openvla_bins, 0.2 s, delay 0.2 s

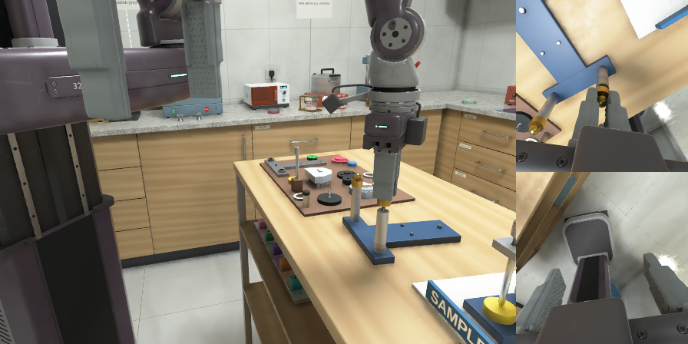R -69 -60 249, 3 94 33, -44 31 -85, 94. L 197 27 528, 4 95 32, -57 28 -77, 12. Base. Camera 1187, -3 -94 -33

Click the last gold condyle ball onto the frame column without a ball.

128 128 128 128 128 128 255 128 132 129 128 128 128 1 128 128 128
